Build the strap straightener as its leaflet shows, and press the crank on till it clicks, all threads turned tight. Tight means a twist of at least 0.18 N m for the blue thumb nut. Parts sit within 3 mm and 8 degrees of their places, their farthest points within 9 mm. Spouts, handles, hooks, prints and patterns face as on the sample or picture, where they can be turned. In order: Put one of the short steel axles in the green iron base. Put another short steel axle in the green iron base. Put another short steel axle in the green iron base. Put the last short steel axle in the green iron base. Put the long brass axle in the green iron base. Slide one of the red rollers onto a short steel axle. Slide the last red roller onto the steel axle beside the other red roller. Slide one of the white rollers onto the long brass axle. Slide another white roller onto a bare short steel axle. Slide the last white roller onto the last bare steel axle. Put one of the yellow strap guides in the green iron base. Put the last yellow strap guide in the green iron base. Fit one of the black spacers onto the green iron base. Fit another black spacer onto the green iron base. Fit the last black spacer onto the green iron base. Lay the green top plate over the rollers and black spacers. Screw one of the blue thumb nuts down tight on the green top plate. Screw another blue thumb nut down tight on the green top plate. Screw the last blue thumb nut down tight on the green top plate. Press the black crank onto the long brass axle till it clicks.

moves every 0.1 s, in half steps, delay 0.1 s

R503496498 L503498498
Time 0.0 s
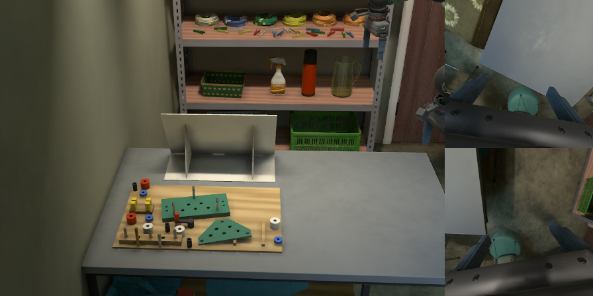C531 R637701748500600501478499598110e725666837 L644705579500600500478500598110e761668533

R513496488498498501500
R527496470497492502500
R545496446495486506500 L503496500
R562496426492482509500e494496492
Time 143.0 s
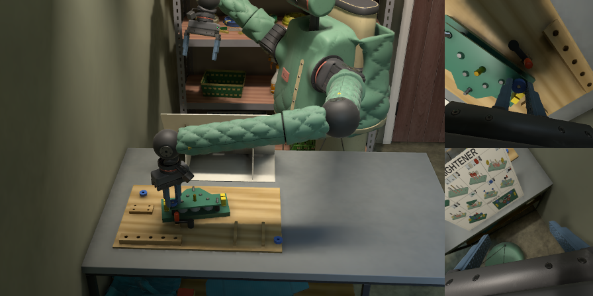C531 R474700741482590461408499540110e456646885 L457763602500600500410501455025e582690609

L500498503500618500500
L500498503500618500500e489518498
L500498503501618502500
L500498503500616500500e487514500
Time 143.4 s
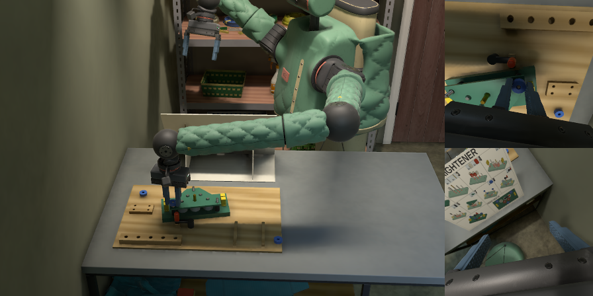C531 R474700741482590461408499540110e456646885 L457763602500600500406500535025e583693608

L501498502500618500500
L501498502500616500500e487514500
L501498502500616500500
L501498502500616500500e489520498
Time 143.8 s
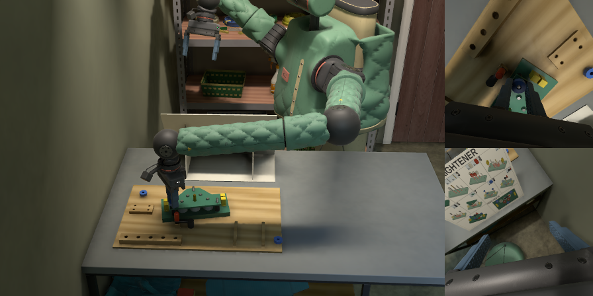C531 R474700741482590461408499540110e456646885 L457763602500600500473500596025e583696607

L501498502501616502500e487514500
L501498502500618500500
L501498502500616500500
L501498502500616500500e487516500
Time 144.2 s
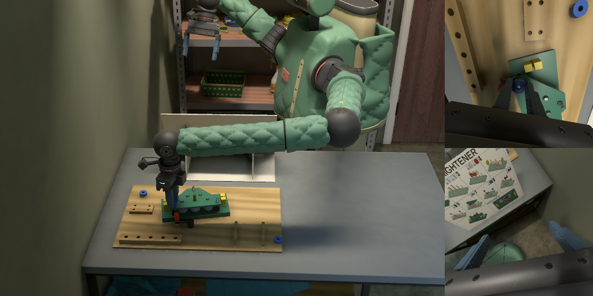C531 R474700741482590461408499540110e456646885 L457763602500600500544500590025e583698606

L501498502500618500500
L501498502500618500500e486512501
L501498502500618500500
L500498503500616500500e486512501
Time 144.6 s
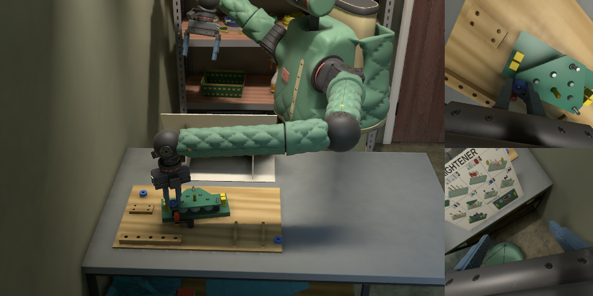C531 R474700741482590461408499540110e456646885 L457763602500600500596500527025e584701606

L501498502500618500500
L501498502500618500500e488510501
L501498502500612500500
L500498503500594500500
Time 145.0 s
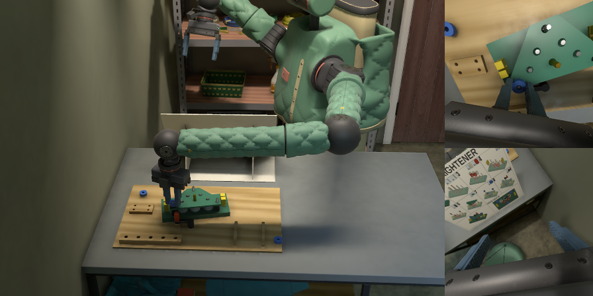C531 R474700741482590461408499540110e456646885 L457763602500600500585500447025e584703605

L500498503500566500500e484508502
L500498503500538500500
hold
hold
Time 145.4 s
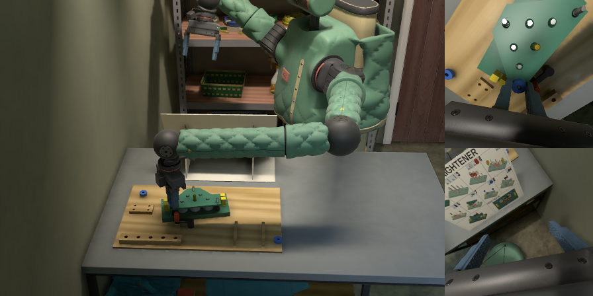C531 R474700741482590461408499540110e456646885 L457763602500600500548500412025e584704605

hold
L501498502500500500510
L501498502500500500505
hold
hold
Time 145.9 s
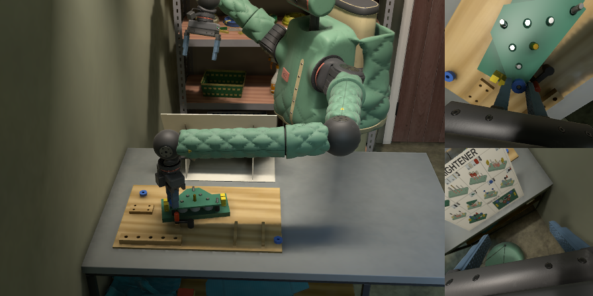C531 R474700741482590461408499540110e456646885 L457763602500600501547500412035e584704605

hold
hold
L501496504498486501500
L500496503498464501500
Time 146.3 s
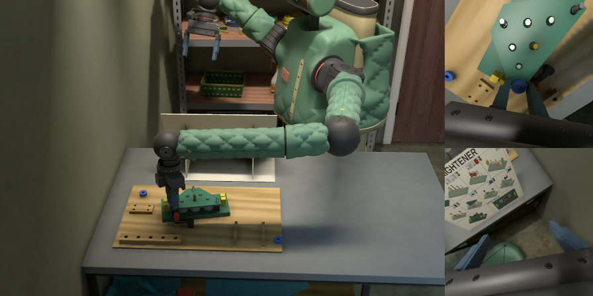C531 R474700741482590461408499540110e456646885 L457763602500600501547500412030e584704605

L501496502500436500500e485498504
L501496502500408500500
L502496503500390500500e484490505
L501494504500386500500
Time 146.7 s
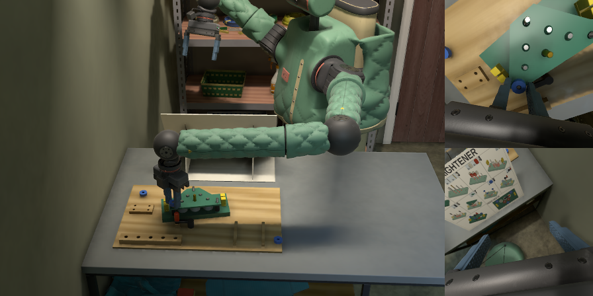C531 R474700741482590461408499540110e456646885 L457764602500600500585500447030e584702606

L500494503500384500500
L500496503500384500500e484494505
L501496502500382500500
L501494502500384500500e484492505
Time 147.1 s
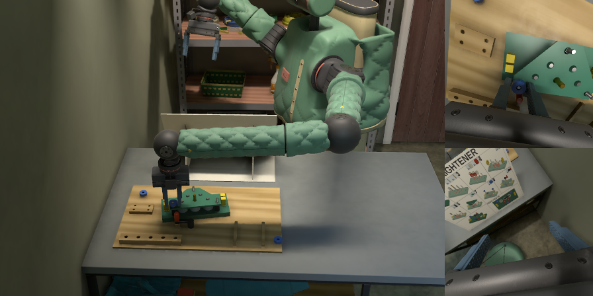C531 R474700741482590461408499540110e456646885 L457764602500600500599500517030e584701606

L501496502500384500500
L501494502500382500500e484492505
L502496503500382500500
L502496503500382500500e482488506
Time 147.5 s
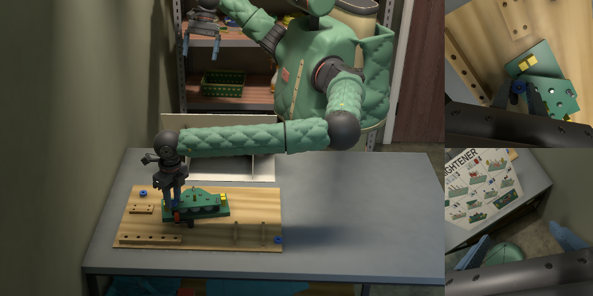C531 R474700741482590461408499540110e456646885 L457763602500600500554500584030e584699606

L501498502500384500500
L500494503500384500500
L501496502500382500500e482492506
L501496502500382500500
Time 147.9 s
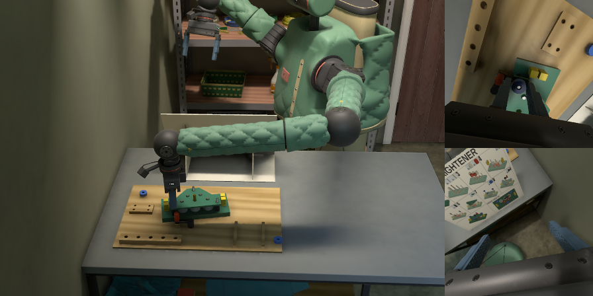C531 R474700741482590461408499540110e456646885 L457763602500600500474500596030e583697607

L501494502500384500500e482490506
L502494503500384500500
L501494504500384500500e482490506
L502498503500380500500
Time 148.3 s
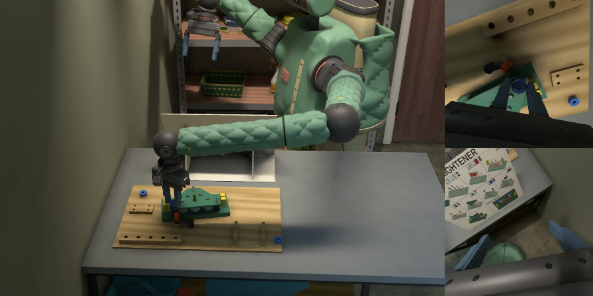C531 R474700741482590461408499540110e456646885 L457763602500600500407500537030e583693608

L500496503500382500500e482484509
L501496502500384500500
L500494503500396500500
L502496503500418500500e484494505
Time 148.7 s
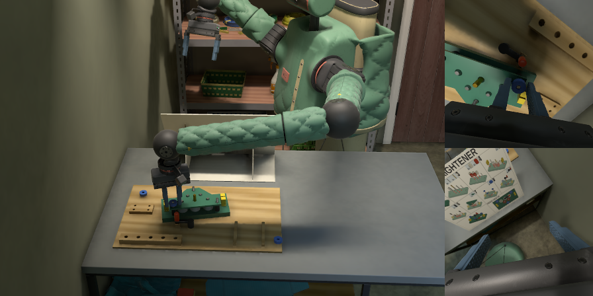C531 R474700741482590461408499540110e456646885 L457763602500600500410500456030e583691609

L501496502500446500500
hold
hold
hold
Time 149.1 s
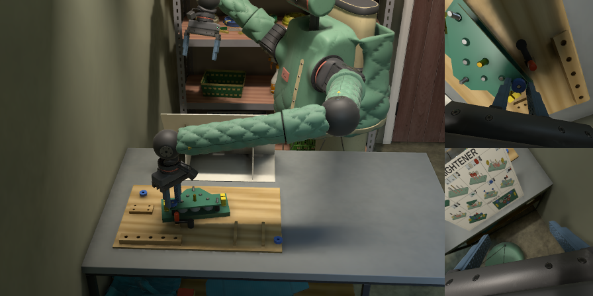C531 R474700741482590461408499540110e456646885 L457763602500600501429501429030e582689609

L502496503498500501492
hold
hold
hold
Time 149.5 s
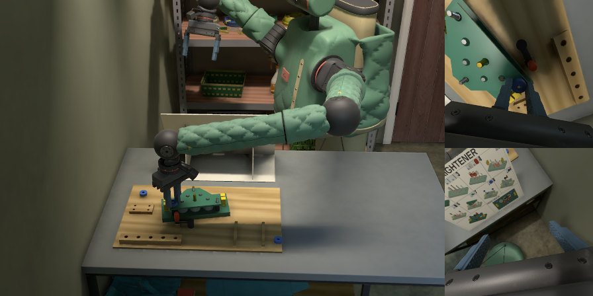C531 R474700741482590461408499540110e456646885 L457763602500600500429500430025e583689609

L501496502499512498500
L501496502499534498500
L501496502500564500500e483514500
L501496502500592500500
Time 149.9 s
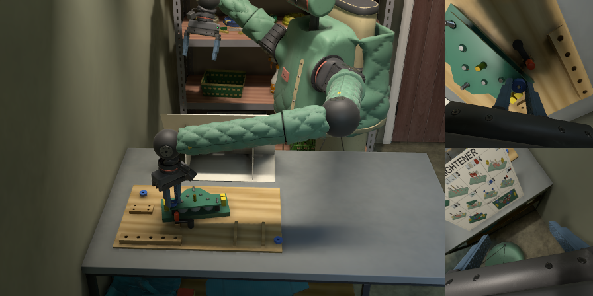C531 R474700741482590461408499540110e456646885 L457763602500600500415500447025e583690609

L501496502500612500500e486518498
L501496502500616500500
L500496503500614500500e484516499
L500496503500618500500
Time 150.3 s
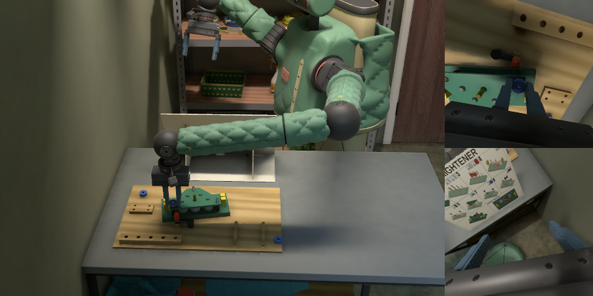C531 R474700741482590461408499540110e456645885 L457763602500600500401500515025e583692608

L500496503500618500500e484518499
L501496502500618500500
L501496502500618500500e487514500
L501496502500618500500
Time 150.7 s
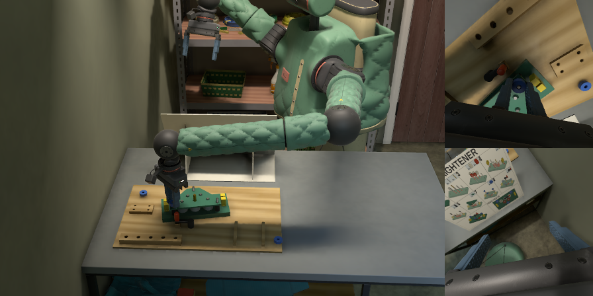C531 R474700741482590461408499540110e456646885 L457763602500600500444500583025e583696607

L500496503500618500500e486512501
L500496503500616500500
L500496503500616500500e486512501
L500496503500618500500
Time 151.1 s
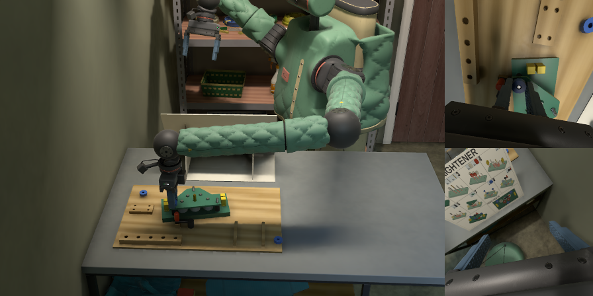C531 R474700741482590461408499540110e456646885 L457763602500600500534500594025e583698606

L500496503500618500500e486514501
L500496503500618500500
L500496503500618500500e486514501
L500496503500616500500
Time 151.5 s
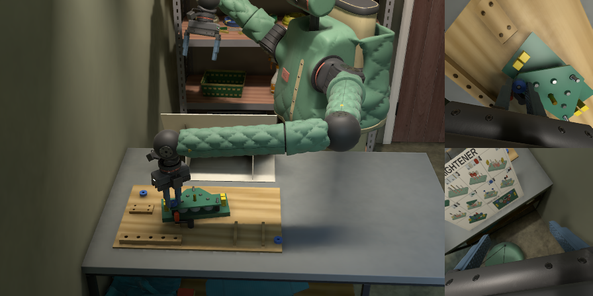C531 R474700741482590461408499540110e456646885 L457763602500600500588500547025e584700606

L500496503500618500500e484508502
L500496503500616500500
L500496503500618500500e484508502
L500496503500618500500
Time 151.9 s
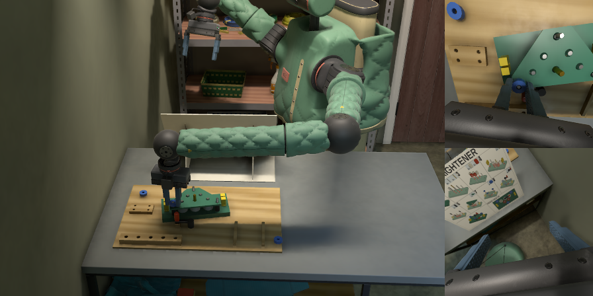C531 R474700741482590461408499540110e456646885 L457763602500600500594500467025e584702606

L500496503500606500500
L500496503500584500500e484508502
L500496503500554500500
hold
